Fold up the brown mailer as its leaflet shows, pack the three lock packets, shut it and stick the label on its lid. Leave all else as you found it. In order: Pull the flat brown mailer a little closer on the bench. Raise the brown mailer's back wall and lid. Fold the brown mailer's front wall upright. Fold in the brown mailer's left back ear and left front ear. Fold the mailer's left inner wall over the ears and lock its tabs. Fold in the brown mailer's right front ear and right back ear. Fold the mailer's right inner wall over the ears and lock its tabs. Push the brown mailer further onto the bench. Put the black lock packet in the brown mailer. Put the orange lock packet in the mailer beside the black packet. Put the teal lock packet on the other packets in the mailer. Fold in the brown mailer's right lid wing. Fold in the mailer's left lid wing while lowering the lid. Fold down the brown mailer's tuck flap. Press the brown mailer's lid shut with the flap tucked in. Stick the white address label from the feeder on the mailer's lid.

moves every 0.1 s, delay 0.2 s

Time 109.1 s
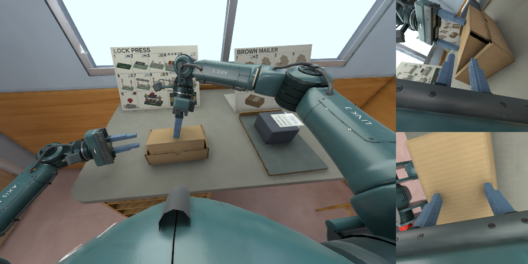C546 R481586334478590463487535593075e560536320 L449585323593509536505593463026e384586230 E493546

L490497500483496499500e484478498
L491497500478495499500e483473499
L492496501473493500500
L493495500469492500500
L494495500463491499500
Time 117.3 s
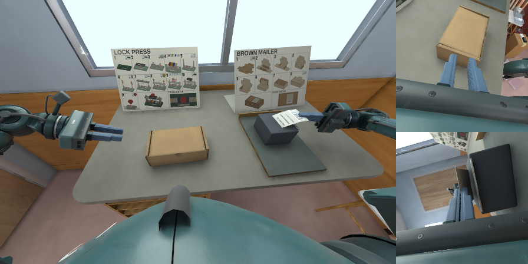C546 R600580354403507522507600499000e628548276 L440578322582550527531500405020e371558237 E493546

R499487500e499484502 L500487500e500483499
Re499491502 Le501490499
L500500500
hold
hold
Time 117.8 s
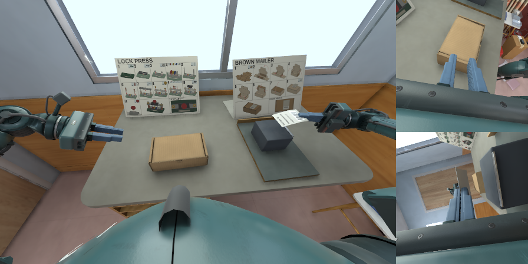C546 R600581353403507522507600499000e628548277 L440579322582550527531500405020e371558237 E493546

R501499500
R498498500500502499500 L503501501499500502493
R488492499499507498500 L512505505498502507500
R479486497499512497500 L520508508498503511500
R476484496499514497500 L523509509497504513500
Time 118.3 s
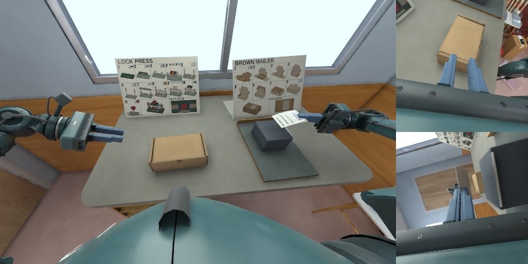C546 R599581353403507523507600498000e628548276 L441579322582551526531500405020e371559237 E493546

R470486499499514497500 L527511511496504516495
R458488506499515497500 L535514515495506522500
R460492508499513497500 L533512514496505521500
R479496504500507499500 L518506508499502512500
hold
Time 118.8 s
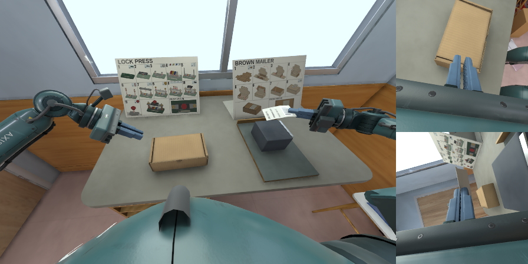C546 R584574353412513546512599494000e635540258 L455585328566574515522501402007e379564259 E493546

R500500499500500500500 L499500499500500500500
hold
hold
hold
hold
